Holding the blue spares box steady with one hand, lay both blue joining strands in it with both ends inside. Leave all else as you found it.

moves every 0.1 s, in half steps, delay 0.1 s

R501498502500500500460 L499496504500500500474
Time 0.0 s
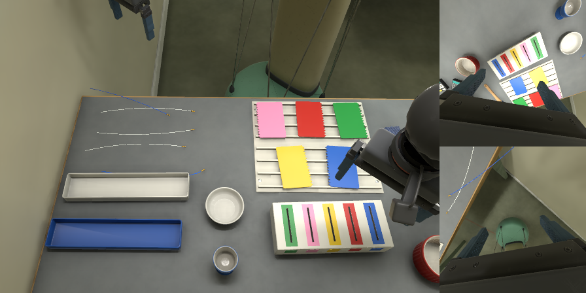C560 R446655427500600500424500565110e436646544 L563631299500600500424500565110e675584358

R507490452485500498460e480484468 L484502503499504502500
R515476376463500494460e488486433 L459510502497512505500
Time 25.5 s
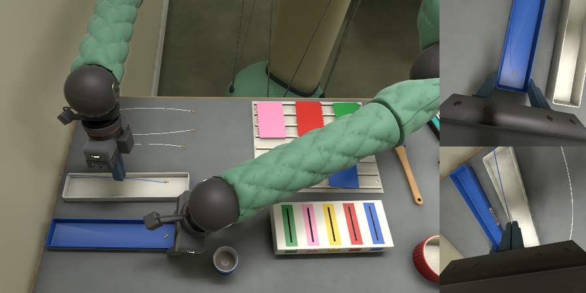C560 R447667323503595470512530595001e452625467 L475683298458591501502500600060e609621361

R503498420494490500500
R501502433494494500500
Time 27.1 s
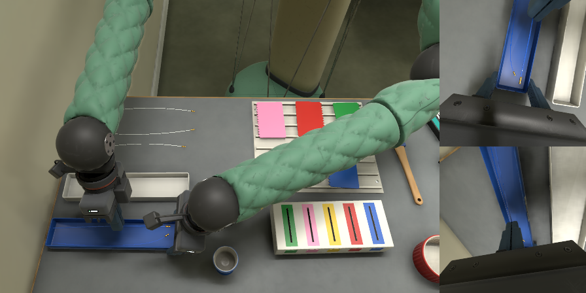C560 R450672300505594466504534594001e464610446 L475683298458591501502500600060e609621361

R502534506
R500526506
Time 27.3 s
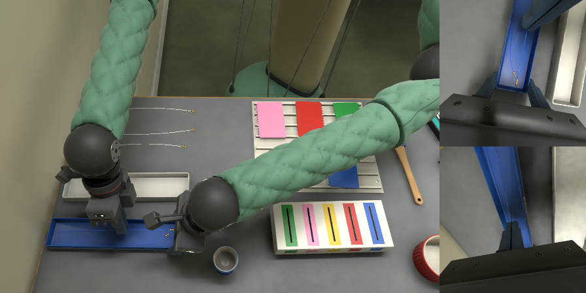C560 R451678300505594465503534594001e467610445 L475683298458591501502500600060e609621361

R500512506
hold
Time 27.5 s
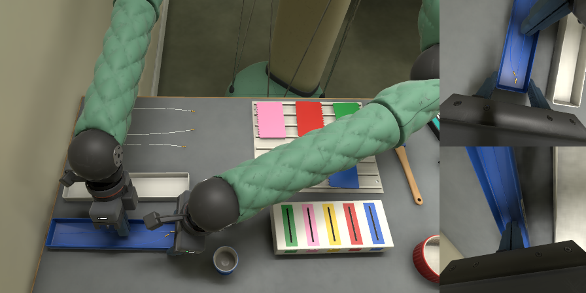C560 R450681300505594465503534594001e467611444 L475683298458591501502500600060e609621361

hold
hold
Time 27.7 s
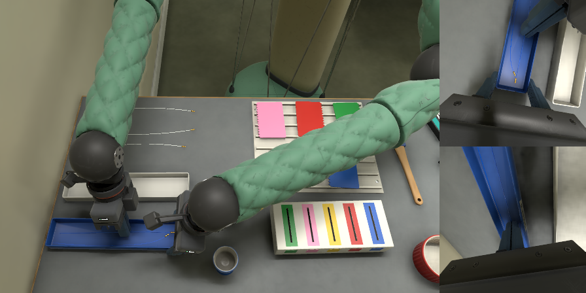C560 R450682300505594465503534594001e467611445 L475683298458591501502500600060e609621361

R501494504499500498508
hold
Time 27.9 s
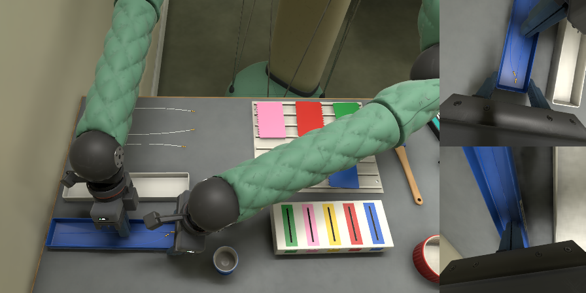C560 R450682300505594465503535594001e467611445 L475683298458591501502500600060e609621361

hold
hold
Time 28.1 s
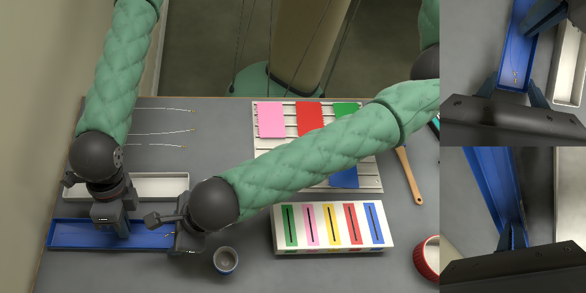C560 R451682300506594465504535594007e467611444 L475683298458591501502500600060e609621361

R500484506
R498466509
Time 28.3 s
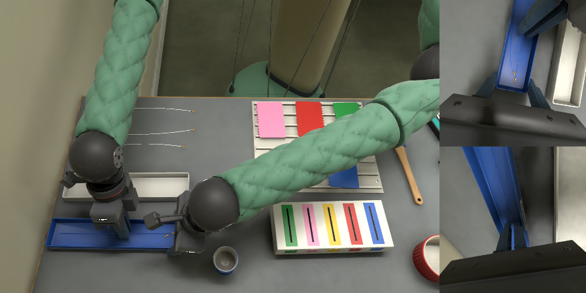C560 R451681300506594465504535594007e467611445 L475683298458591501502500600060e609621361

R498446509
R497434509e490472486
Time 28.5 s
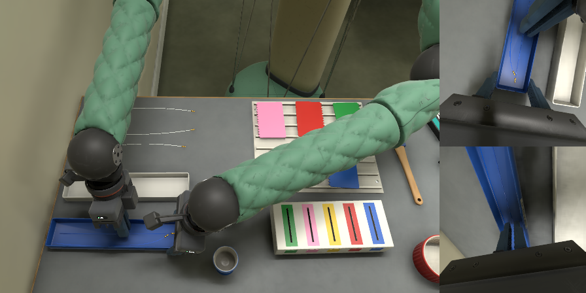C560 R451679300506594465504535594007e466611446 L475683298458591501502500600060e609621361

R498432507e489470484
R499440504e496470480
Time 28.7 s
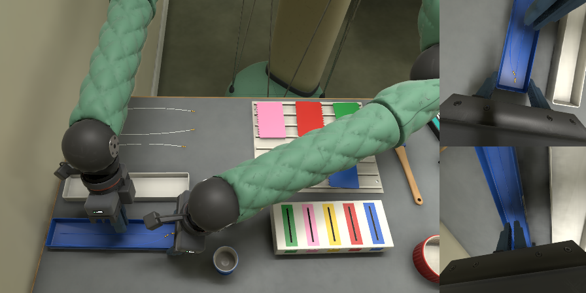C560 R450672301506594465504535594007e463611447 L475683298458591501502500600060e609621361

R501458504
hold
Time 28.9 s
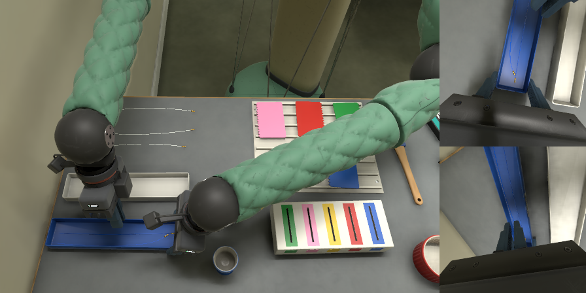C560 R450666301506594465504535594007e461611448 L475683298458591501502500600060e609621361

hold
R499496504
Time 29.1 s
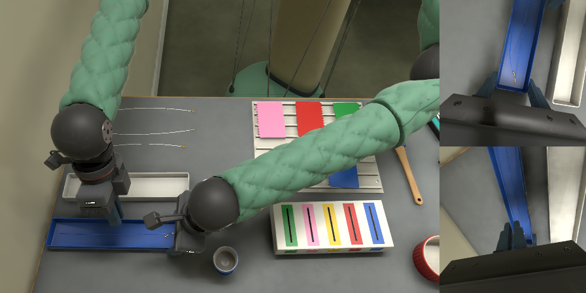C560 R450664301506594465504535594007e460610448 L475683298458591501502500600060e609621361

hold
hold
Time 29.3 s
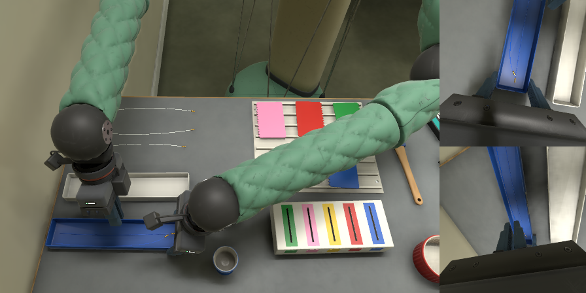C560 R450664301506594465504535594007e460610448 L475683298458591501502500600060e609621361

hold
R501494504
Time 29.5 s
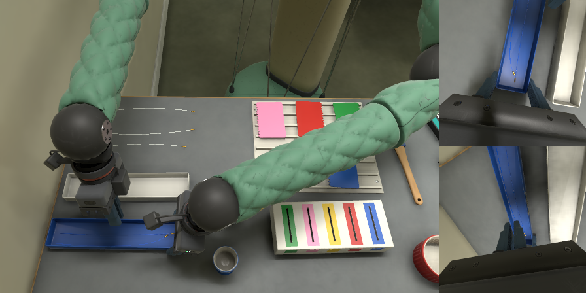C560 R450664301506594465504535594007e460610448 L475683298458591501502500600060e609621361

hold
hold
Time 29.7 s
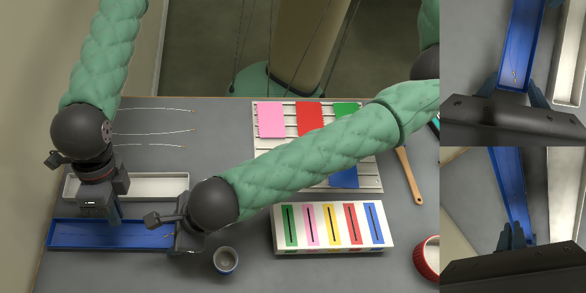C560 R450664301506594465504535594007e460610448 L475683298458591501502500600060e609621361

hold
L499496504498500501518
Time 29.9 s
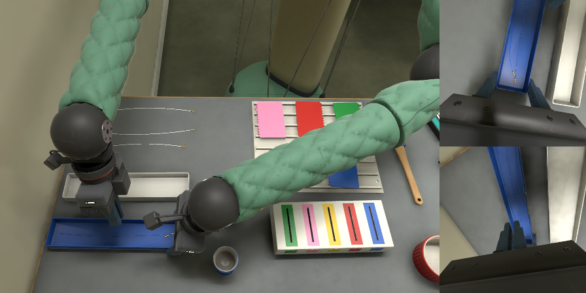C560 R450664301506594465504535594007e460610448 L475683298458591501502500600060e609621361

hold
hold
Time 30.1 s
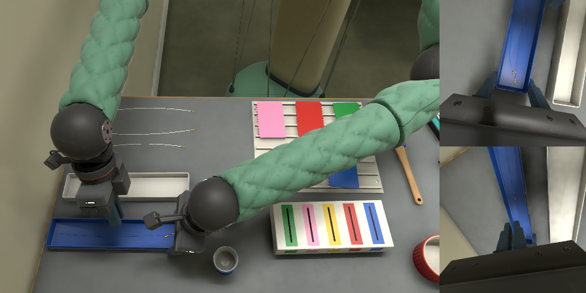C560 R450664301506594465504535594007e460610448 L475683298458591501502500600060e609621361

L501496502
hold
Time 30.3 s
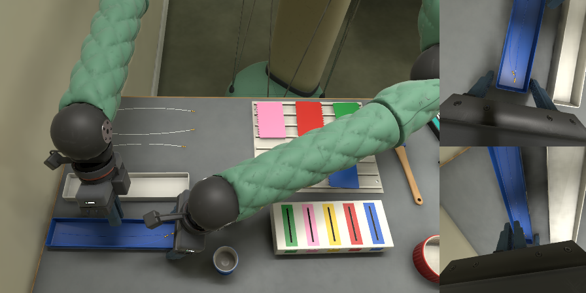C560 R450664301506594465504535594007e460610448 L475683298458591501502500600078e609621361

hold
hold
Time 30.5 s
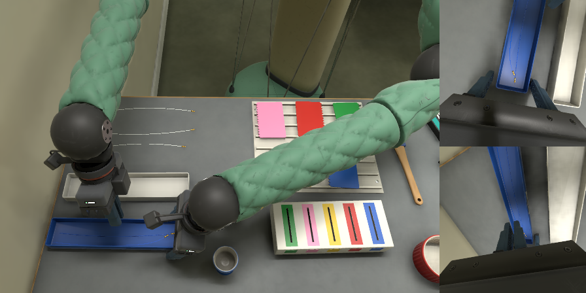C560 R450664301506594465504535594007e460610448 L475683298458591501502500600078e609621361

hold
R502490512 L501480504
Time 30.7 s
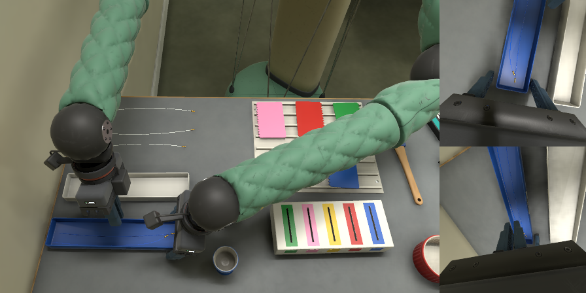C560 R450664301506594465504535594007e460610448 L475683298458591501502500600078e609621361

R507482529 L505454503
R511476543 L507430502
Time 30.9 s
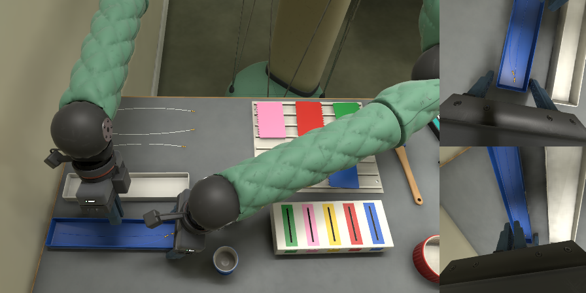C560 R451663302506594465504534594007e460611448 L475681298458591501502500600078e610621361

R510476547 L505420503
R511474543500500500500 L503422503
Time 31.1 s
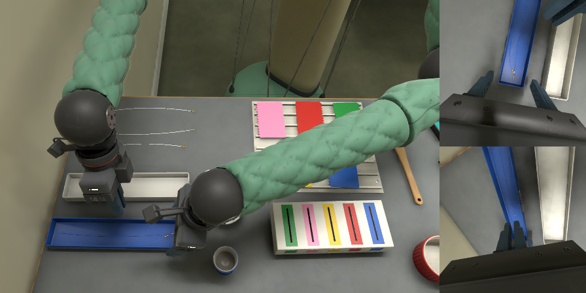C560 R452660308506593465504535594007e456616455 L476671298457591500502501600078e612618358

R509480537 L503438503
R507486525 L503460503
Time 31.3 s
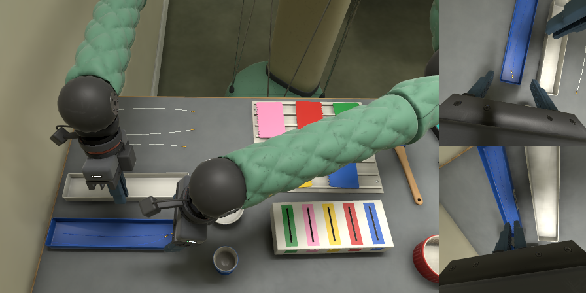C560 R453658311506594465504535594007e455618457 L477665298458591500502501600078e613616357

L501480502
R501496504
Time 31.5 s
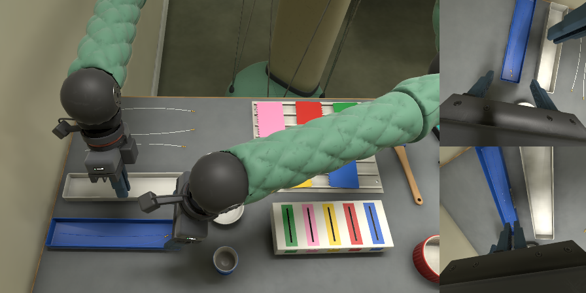C560 R454658313506594465504535594007e454620459 L477662298458591501502500600078e614615356

hold
hold
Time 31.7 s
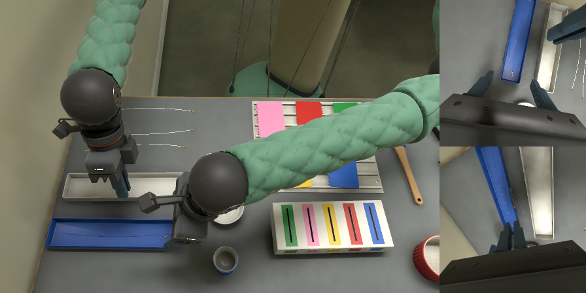C560 R454658313506594465504535594007e455619459 L477662298458591501502500600078e614615356

L501494504
R499496504
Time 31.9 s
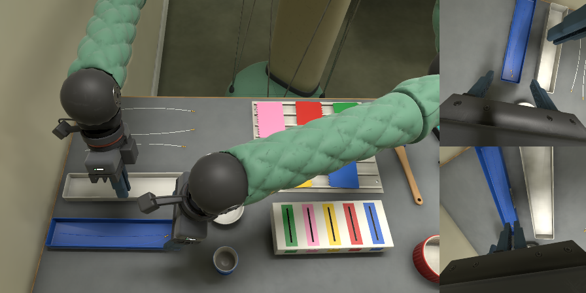C560 R454658313506594465504534594007e454620459 L477662298458591501502500600078e614615356

L501494504
L501494504
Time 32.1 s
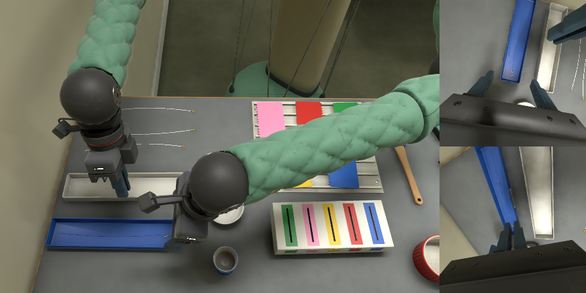C560 R454658313506594465504534594007e454620459 L477662298458591501502500600078e614615356

hold
hold
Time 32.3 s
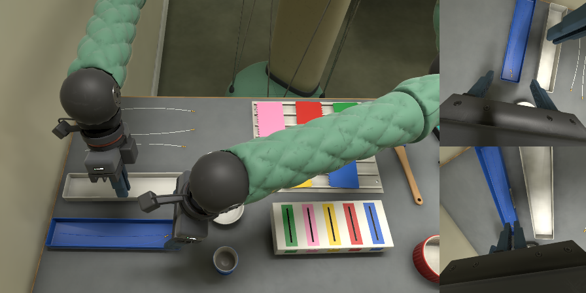C560 R454658313506594465504534594007e454620459 L477662299458591501502500600078e614615356

hold
hold
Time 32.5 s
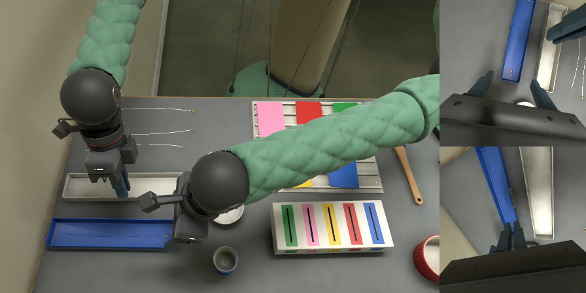C560 R454658313506594465504534594007e454620459 L477662298458591501502500600078e614615356

hold
hold
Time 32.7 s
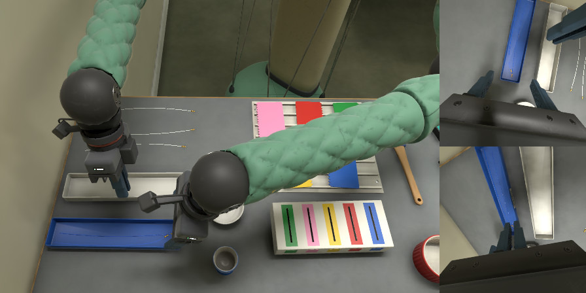C560 R454658313506594465504534594007e454620459 L477662298458591501502500600078e614615356

hold
hold
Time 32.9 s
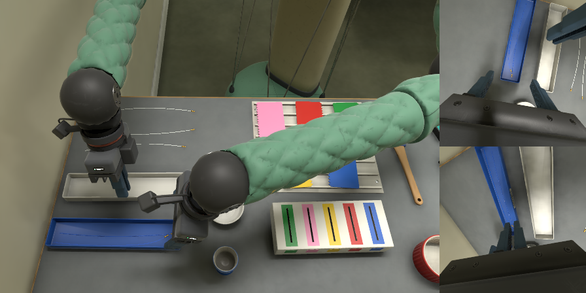C560 R454658313506594465504534594007e454620459 L477662299458591501502500600078e614615356

done
